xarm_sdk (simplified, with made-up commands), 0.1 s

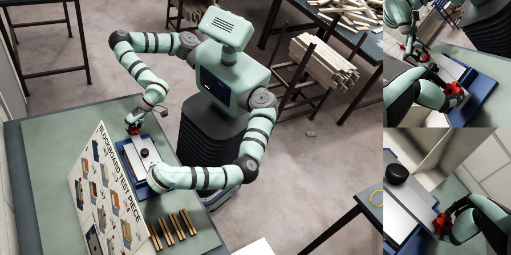R 513 -59 918, 1 0 -100, 97 -24 0, 12, tips 4 22 104, 16 56 105, 5 38 53. L 582 175 919, 0 -1 -100, 41 91 -1, 9, tips 26 -27 103, 12 -60 105, 6 -37 53. Base. Camera 950 592 1830, -52 -43 -74, -74 66 14
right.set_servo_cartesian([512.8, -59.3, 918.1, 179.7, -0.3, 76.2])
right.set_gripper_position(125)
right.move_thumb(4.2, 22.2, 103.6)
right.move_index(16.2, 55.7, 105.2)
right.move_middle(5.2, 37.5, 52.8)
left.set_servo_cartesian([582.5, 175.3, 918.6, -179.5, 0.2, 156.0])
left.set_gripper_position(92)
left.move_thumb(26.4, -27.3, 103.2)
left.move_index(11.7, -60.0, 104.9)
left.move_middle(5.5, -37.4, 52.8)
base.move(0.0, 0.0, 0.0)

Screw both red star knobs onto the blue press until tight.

right.set_servo_cartesian([511.9, -61.9, 918.6, 179.8, 0.1, 74.9])
right.set_gripper_position(0)
right.move_thumb(26.8, 59.9, 84.3)
right.move_index(18.7, 25.1, 90.2)
right.move_middle(5.2, 37.6, 52.7)
left.set_servo_cartesian([576.4, 174.3, 919.0, -179.8, 0.0, 151.0])
left.set_gripper_position(0)
left.move_thumb(17.6, -58.5, 88.4)
left.move_index(17.6, -28.1, 90.9)
left.move_middle(5.5, -37.6, 52.4)
base.move(-0.1, 0.1, 0.0)
